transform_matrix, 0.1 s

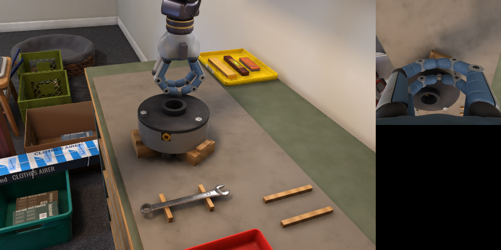R 857 288 104, -1 0 -100, 99 -12 -1, 0, tips 18 -8 130, 18 5 130, -18 13 130, -18 -11 131. Base. Camera 617 -377 483, 31 77 -56, 94 -35 4
matrix: 0.124 0.992 -0.009 0.857 0.992 -0.124 0.003 0.288 0.001 -0.009 -1.000 0.104; gripper: 0.000; thumb: 0.018 -0.008 0.130; index: 0.018 0.005 0.130; middle: -0.018 0.013 0.130; ring: -0.018 -0.011 0.131
base: 0.000 0.000 0.000

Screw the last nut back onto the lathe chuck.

matrix: 0.568 0.823 -0.006 0.865 0.823 -0.568 0.008 0.284 0.003 -0.009 -1.000 0.103; thumb: 0.018 -0.007 0.130; index: 0.018 0.002 0.129; middle: -0.018 0.009 0.129; ring: -0.018 -0.007 0.129
